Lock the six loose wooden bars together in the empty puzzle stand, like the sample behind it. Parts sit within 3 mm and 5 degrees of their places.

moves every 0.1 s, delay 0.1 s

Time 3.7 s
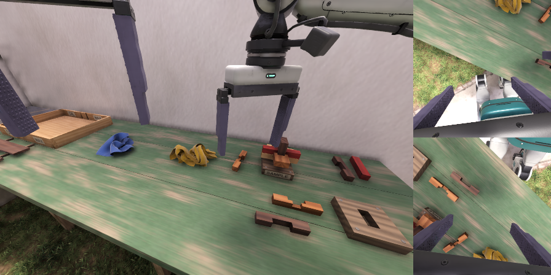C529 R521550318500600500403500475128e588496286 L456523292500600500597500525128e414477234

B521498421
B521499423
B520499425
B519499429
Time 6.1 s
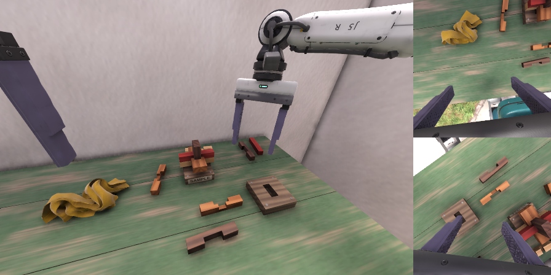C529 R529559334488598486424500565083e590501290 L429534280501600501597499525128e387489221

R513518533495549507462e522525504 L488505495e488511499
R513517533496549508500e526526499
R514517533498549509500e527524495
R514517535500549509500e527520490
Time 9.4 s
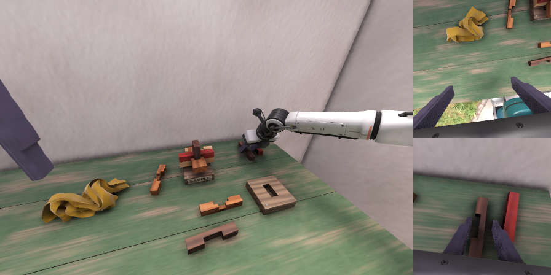C529 R545601391488582556598500520025e601530298 L426536278500600500597500525128e384492220

hold
R500500500
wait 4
R500494499500501500500
R501487497498502500500
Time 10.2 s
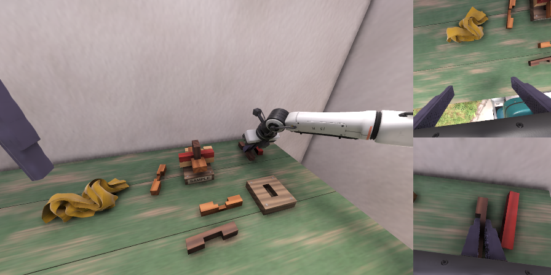C529 R546601391489582556598500520011e601530297 L426536278500600500597500525128e384492220

R502477489493507499500
R504471479487514499500
R506468464479523499500
R507470450472529501500e478474505
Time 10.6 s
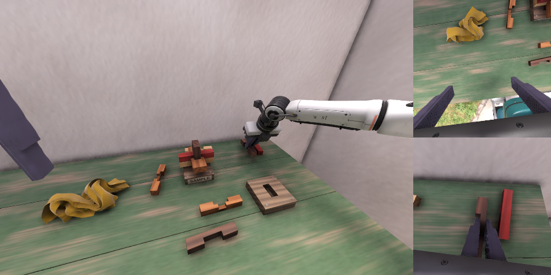C529 R547589382499591541600501499011e598523298 L426536278500600500597500525128e384492220

R505472443468533505500
R504476441467535508500
R501480441468535513500
R499482441470535517500
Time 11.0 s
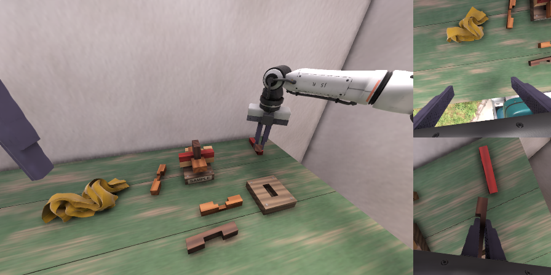C529 R549580360499600501590501456011e594518298 L426536278500600500597500525128e384492220

R498485443473535521500
R497488446476535524500
R496493450479534527500e556530455
R496498455483532527500
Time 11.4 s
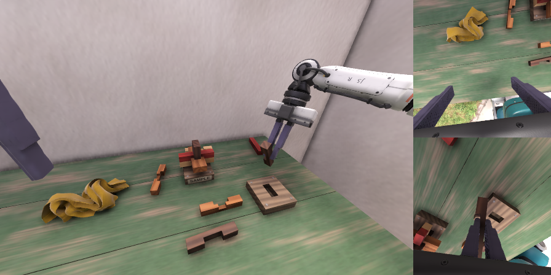C529 R548574336459588475555502416011e614527285 L426536278500600500597500525128e384492220

R496504465489525523500
R497508477493517516500
R498509488496509509500
R500509496
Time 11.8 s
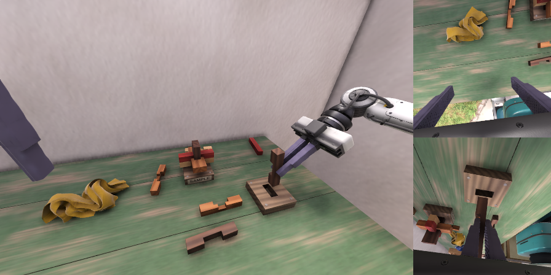C529 R546576323429568482524500403011e626541267 L426536278500600500597500525128e384492220

hold
R500502500
hold
hold
R500500499
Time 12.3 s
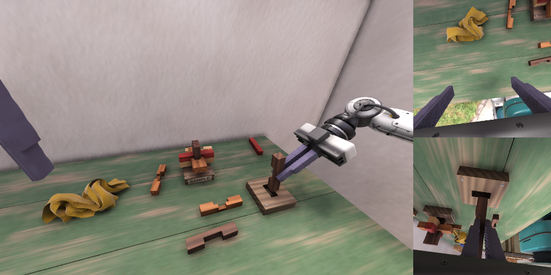C529 R546578323428567483523500403011e627541267 L426536278500600500597500525128e384492220

R501501497500499500500
R501502496
R500504498500499500500
R500505500
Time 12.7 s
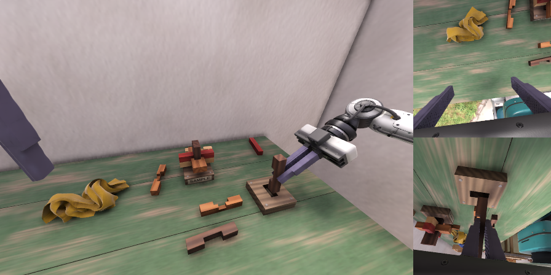C529 R546579322428567482524500403011e627542266 L426536278500600500597500525128e384492220

R500505500
R500505500
R500506500
R500506500
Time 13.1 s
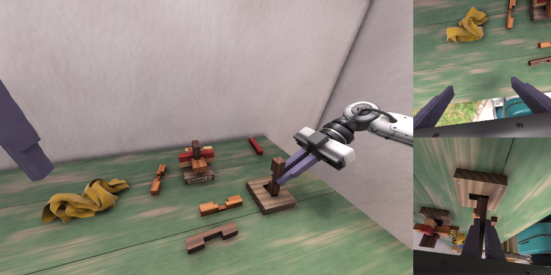C529 R546581322428567482525500403011e627542266 L426536278500600500597500525128e384492220

R499504500
R498502499
R499501499500500502500
R501502500499500504500
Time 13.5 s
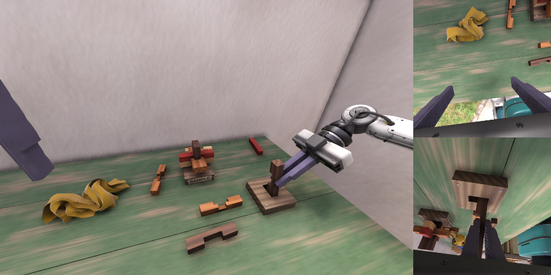C529 R546583322427566482525500403011e627542266 L426536278500600500597500525128e384492220

R502503500498500505500
R502503500499500505500
R502503500499500505500
R502503500499500504500
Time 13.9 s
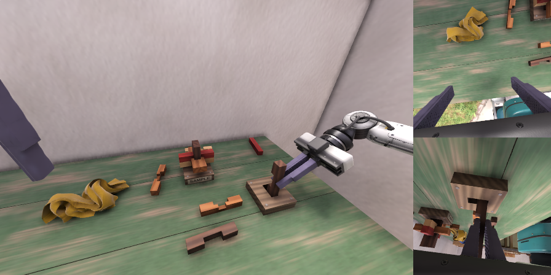C529 R547584322423560481525500403011e628544265 L426536278500600500597500525128e384492220

R502504500499500503500
R501505500
R501505499500500501500
R500505499
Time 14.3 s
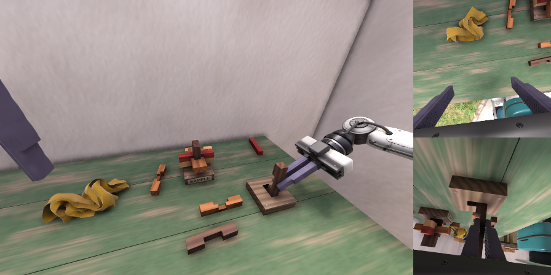C529 R548586321421558480525500403011e628544265 L426536278500600500597500525128e384492220

R500505500
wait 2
R500501500500500500510
R500501500500500500507
hold
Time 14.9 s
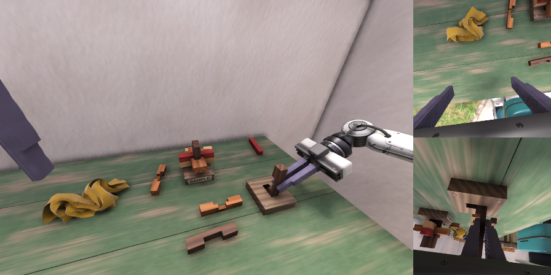C529 R548587321420557480525500403011e628544265 L426536278500600500597500525128e384492220

hold
hold
hold
hold
R504497501
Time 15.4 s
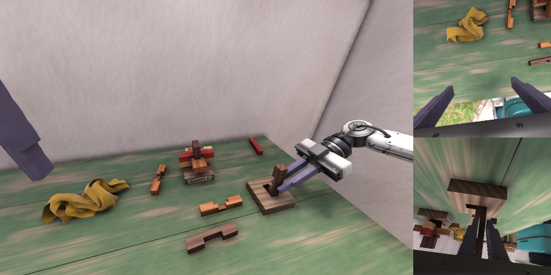C529 R548587321421557480525500403018e628544265 L426536278500600500597500525128e384492220

R510493503
R519486504
R526481504500498499527
R525482497502490495500
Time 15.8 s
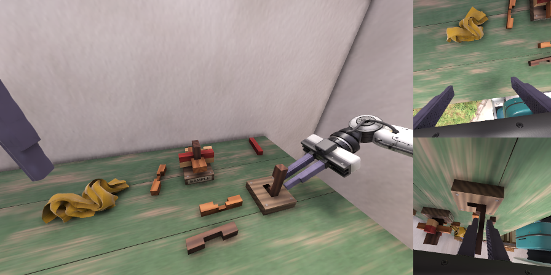C529 R556582323421558479526500403018e628544264 L426536278500600500597500525128e384492220

R517485487504480490500
R507491476508468484500
R501496467512459481500e485476525
R498498466516455482500e486476520
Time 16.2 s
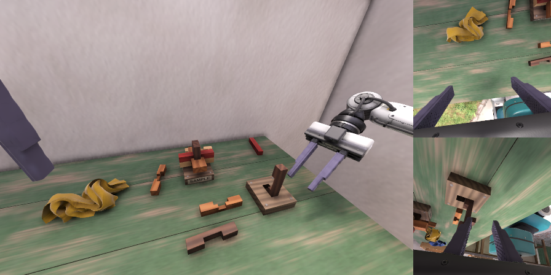C529 R560577313449576458565501424045e623537273 L426536278500600500597500525128e384492220

R497498469519455484500e488480515
R493500475522455488500e490481510
R489501483523455492500
R484502489524455497500
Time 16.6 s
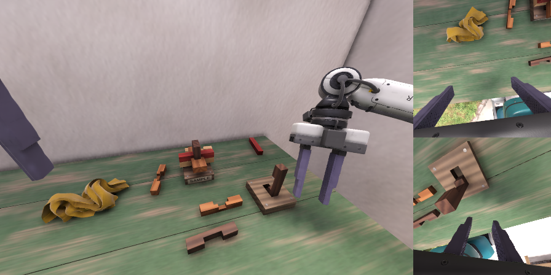C529 R557577303494595468599500483045e619528278 L426536278500600500597500525128e384492220

R480503494524455501500
R477503495523455505500
R474502495522456510500
R471502496520456514500
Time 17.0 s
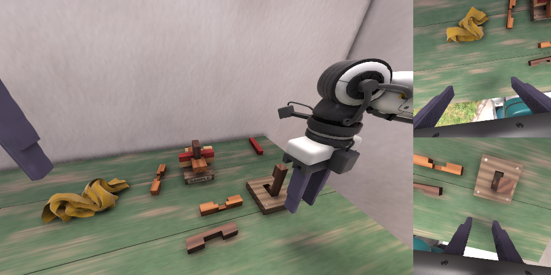C529 R547578300498600503587500550045e619527277 L426536278500600500597500525128e384492220

R468502497518455517500
R463504499514455520500
R460505502511455522500
R460506504507456523500
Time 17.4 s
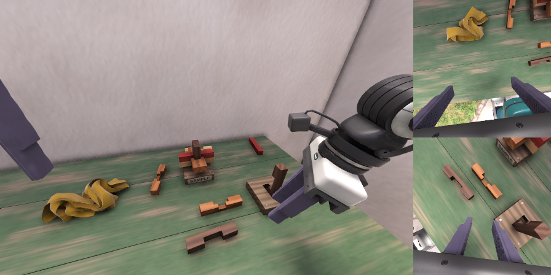C529 R531580300463592514535500594045e625537269 L426536278500600500597500525128e384492220

R461506504503458524500
R463507503500463522500e495500510
R465510500498468519500
R469515498498478513500
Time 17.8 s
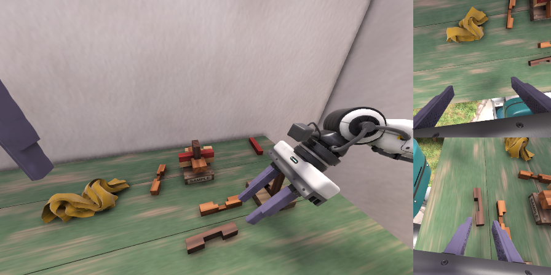C529 R515583300436575485478501598045e623539273 L426536278500600500597500525128e384492220

R474520495499489507500
R481518494500496503500
R487513495500499501500
R493507498
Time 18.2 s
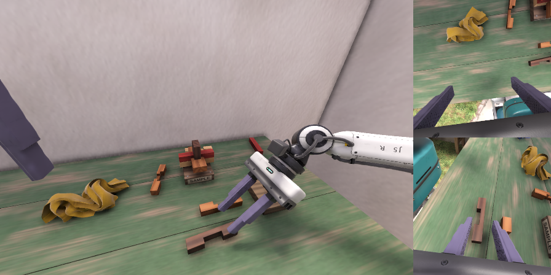C529 R506590298433571477467500595045e619539281 L426536278500600500597500525128e384492220

hold
hold
R499501500
R495505498
R490511496
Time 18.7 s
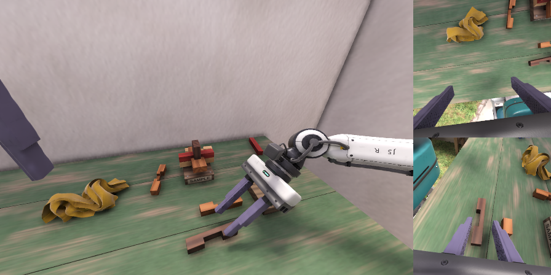C529 R505592298433571477468500595045e618539282 L426536278500600500597500525128e384492220

R484517495
R481521494
R485517494e488497513
R491511496e492498508
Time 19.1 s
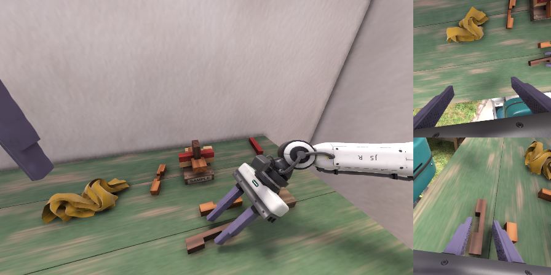C529 R498599295433571477468500595045e613538288 L426536278500600500597500525128e384492220

R495504499
hold
R500500500
R501500500500500500460
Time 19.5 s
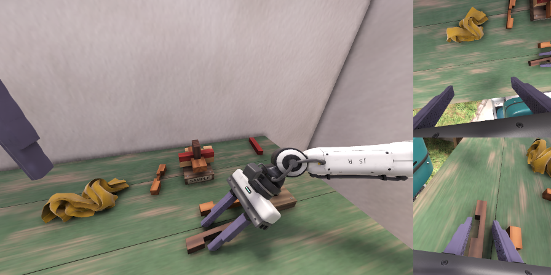C529 R496601295433571477468500595045e612538289 L426535278500600500597500525128e384492220

R500500500500500500460
R500500500500500500460
hold
hold
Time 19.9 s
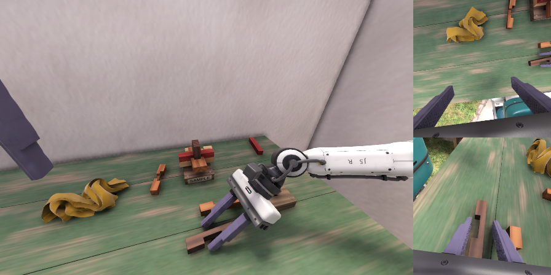C529 R496601295433571477468500595042e612538289 L426535278500600500597500525128e384492220

R500500500500500500469
hold
hold
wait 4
R500495501
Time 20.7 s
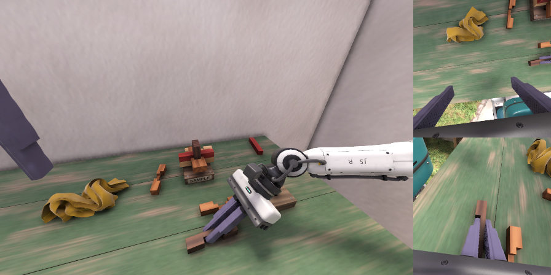C529 R496601295433571477468500595011e612538289 L426535278500600500597500525128e384492220

R502487502501500499500
R507478507502500494500
R514471514503501489500
R524467523506501481500
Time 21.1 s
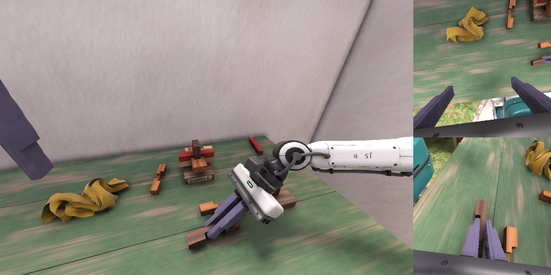C529 R498594297437575479468500595011e612533289 L426535278500600500597500525128e384492220

R533467531508501475500e482462506
R539470537510502470500e475457508
R543474540510502467500e469458509
R546477542511502465500e463461510
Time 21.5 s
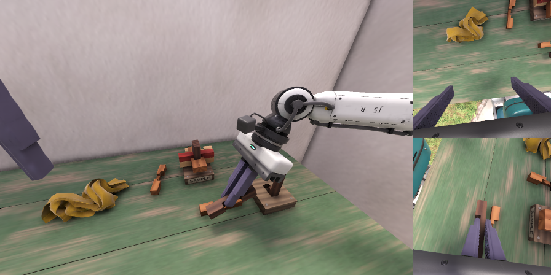C529 R513580311470595491470500596011e602517292 L426536278500600500597500525128e384492220

R548480543511502464500e460465509
R549485544511502462500e458471509
R548491542511502463500e458479510
R541499532510501467500e465487509
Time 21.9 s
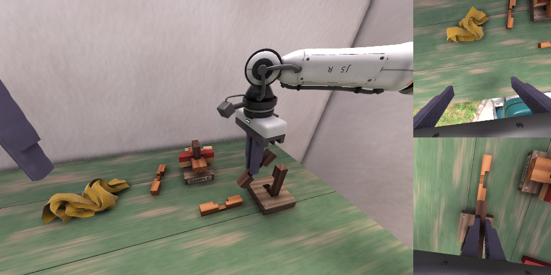C529 R534572329523597506474500596011e585505296 L426536278500600500597500525128e384492220

R533507519508501473500e472494508
R523515504505501481500
R513519492503500488500
R507516489502500493500
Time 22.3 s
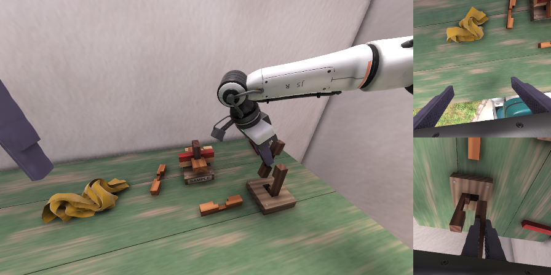C529 R547576335555582514475500597011e577504299 L426536278500600500597500525128e384492220

R503510492501500496500
R501505496
R500502498
hold
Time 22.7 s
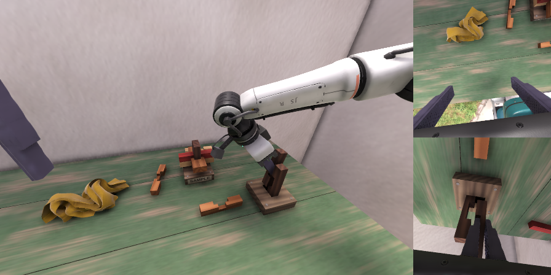C529 R548580332560579516475500597011e576504299 L426536278500600500597500525128e384492220

hold
hold
R500502499
R501504497
R501504496
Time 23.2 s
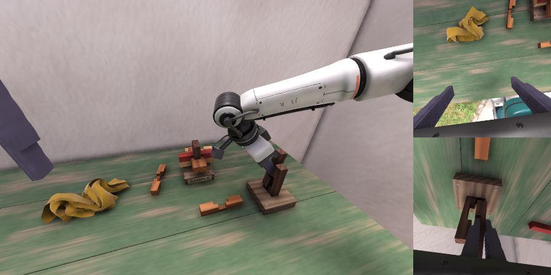C529 R548581332560579515475500597011e576505299 L426536278500600500597500525128e384492220

R500504498
R500505499
R501504499
R503502500
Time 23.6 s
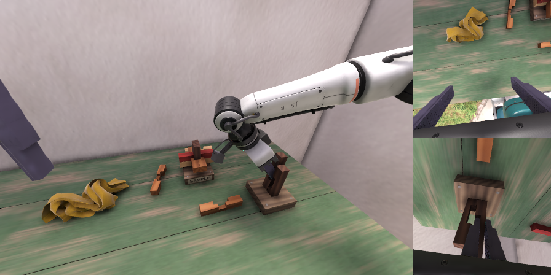C529 R548583331560579516475500597011e576505300 L426536278500600500597500525128e384492220

R502502500500501498500
R499503499500501496500
R497503499501500495500
R497504499501500495500
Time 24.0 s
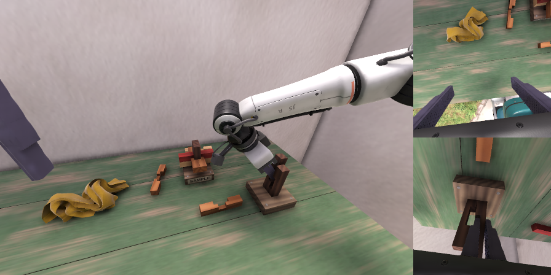C529 R548584331563576516476500597011e573506301 L426536278500600500597500525128e384492220

R497503499501500496500
R498503499500500496500
R498504499500500497500
R498505500
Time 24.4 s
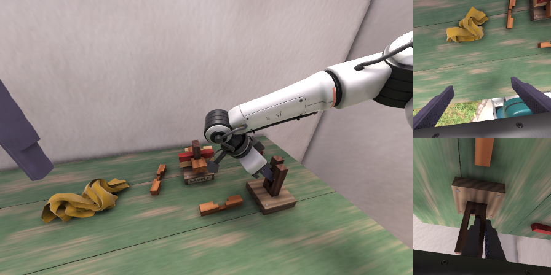C529 R547585331568572517476500597011e568506303 L426536278500600500597500525128e384492220

R499506500500500499500
R499506500
R499505500
hold
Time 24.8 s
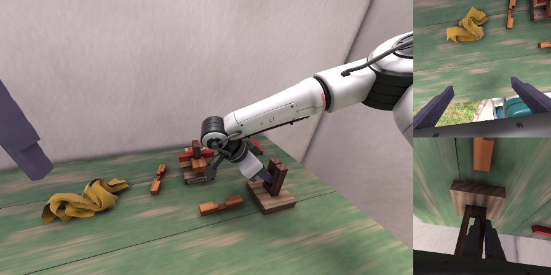C529 R547588331569570517476500597011e566508304 L426536278500600500597500525128e384492220

hold
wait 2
R498501499500500500500
R497501499501500499500
R497501499
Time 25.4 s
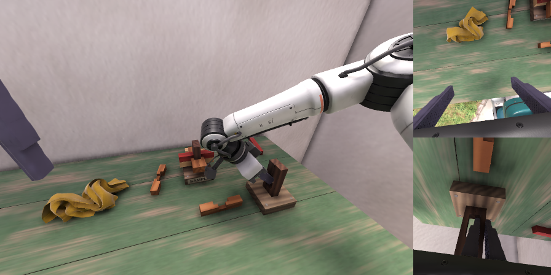C529 R547588331570569518476500597011e565508304 L426536278500600500597500525128e384492220

R497501499
hold
hold
R500500500500500500500
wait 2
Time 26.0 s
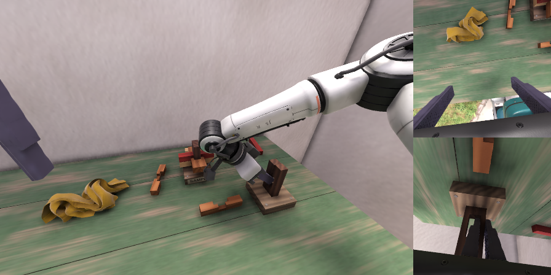C529 R547588331571568518476500597011e565508304 L426536278500600500597500525128e384492220

hold
R500500500
hold
hold
hold
R500500500500500500510
R500500500500500500507
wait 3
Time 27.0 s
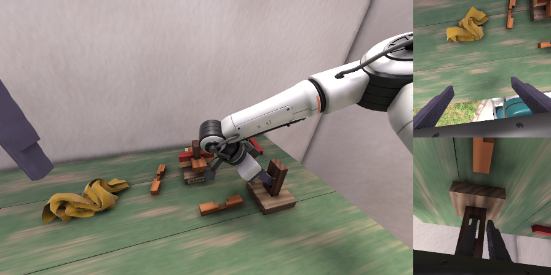C529 R547588331571569518476500597018e565508304 L426536278500600500597500525128e384492220

R495497499500500502500
R488493497500499504500
R480486496499499507500
R474481496499498510500
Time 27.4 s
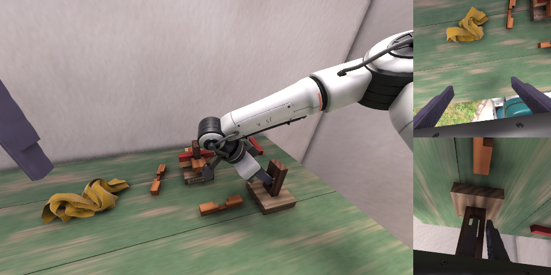C529 R543586330567571519475499597018e565506303 L426536278500600500597500525128e384492220

R471482506499497515500
R471488519499496519526
R472498535499496525500
R473506548499495529500
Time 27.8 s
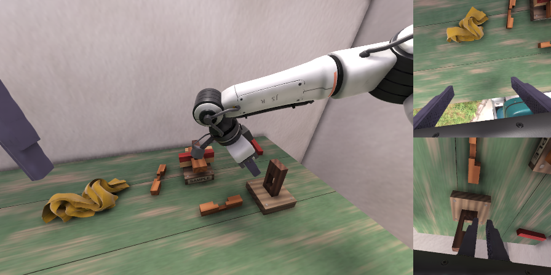C529 R531579335547586520471494595018e572506302 L426536279500600500597500525128e384492220

R474509555499495531500e529522504
R473509557499496533500e524525505
R473508558500497533500
R474507558500499533500
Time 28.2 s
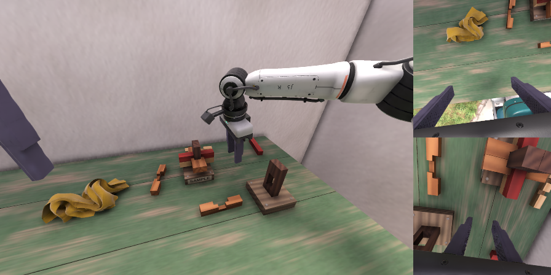C529 R519582358501598519471482594044e581517304 L426536278500600500597500525128e384492220

R474506557499500532500
R475506554499500530500
R478509544500500525500
R482512532500501518500
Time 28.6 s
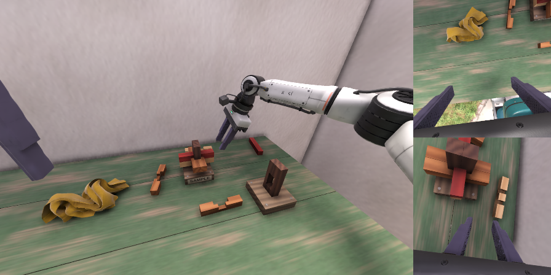C529 R508585382457589517482473595044e579532310 L426536278500600500597500525128e384492220

R486511518500501509500
R491509507
R496504502501500501500
hold
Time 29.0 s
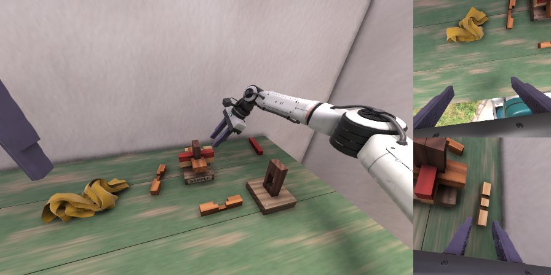C529 R503589389447583517485471595044e575537311 L426536278500600500597500525128e384492220

R500501500
hold
hold
hold
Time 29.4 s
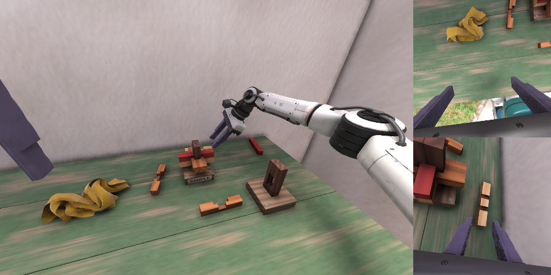C529 R503589389447583518486471595044e575537311 L426536278500600500597500525128e384492220

R496506501
R491512502
R487520504
R485524505
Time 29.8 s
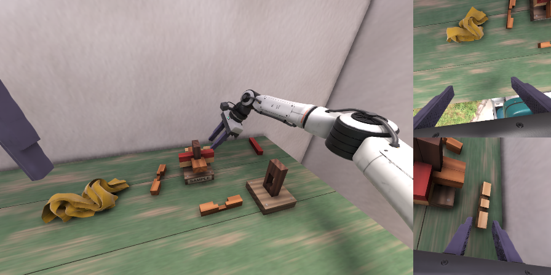C529 R500594390447583517486471595044e572539312 L426536278500600500597500525128e384492220

R487520504
R491512502
R496505501
hold
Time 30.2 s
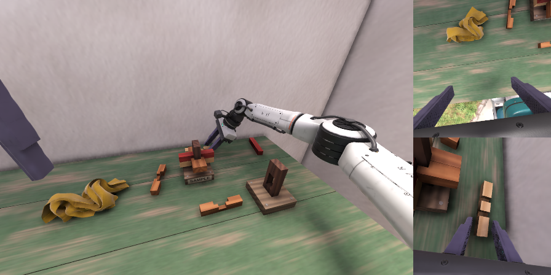C529 R496600391447583517486471595044e568542314 L426536279500600500597500525128e384492220

hold
R500501500500500500460
R500501501500500500460
R500501501500500500460
hold
R500501500500500500468
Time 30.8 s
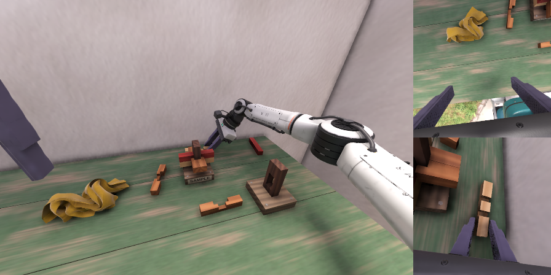C529 R496600391447583517486471595023e568542314 L426536278500600500597500525128e384492220

hold
hold
hold
R500494500
R503488499
